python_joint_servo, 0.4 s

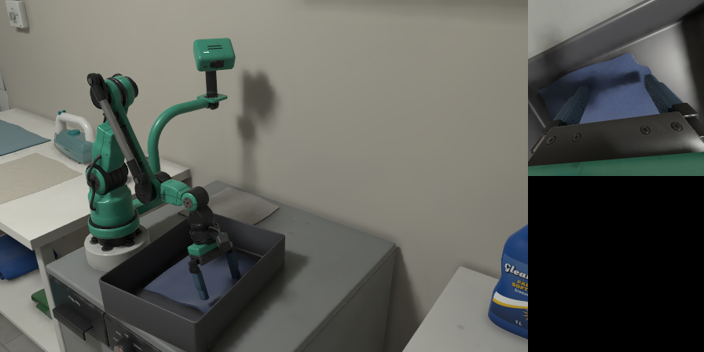R joints -6 18 154 -3 72 -169, 303 23 44, 31 -2 -95, -8 -100 0, 76. Camera 849 -525 638, -56 71 -42, 79 61 -1
arm.servo_j([-0.106, 0.317, 2.693, -0.057, 1.259, -2.948])
arm.gripper.move(0.076)

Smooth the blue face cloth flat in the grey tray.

arm.servo_j([-0.106, 0.466, 2.839, -0.057, 1.260, -2.948])
